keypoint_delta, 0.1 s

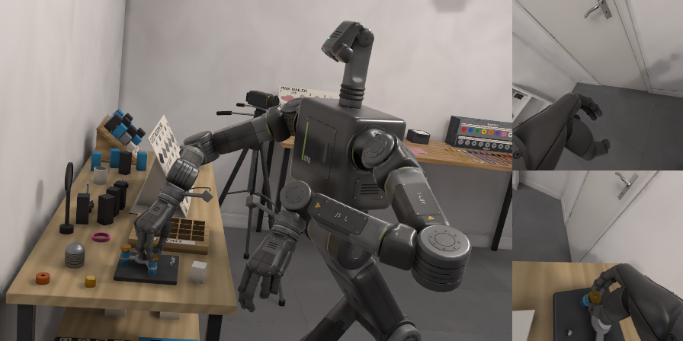R -179 625 1287, 0 100 0, -55 0 -84, 17, tips 14 30 124, 24 63 126, 6 62 124, -10 42 56, -22 42 51. L 77 557 1007, 0 100 0, 50 0 86, 45, tips 15 -17 124, 24 -77 126, 7 -76 126, -10 -40 66, -22 -39 60. Base. Camera 690, 4 27 96, 99 -14 0

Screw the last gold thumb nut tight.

R502500498496500481498500521t505519494i498488496m500494498r500501500l500500500 L500500500502500504498500496t500500500i500501499m500500499r500500500l500500500 B500500500
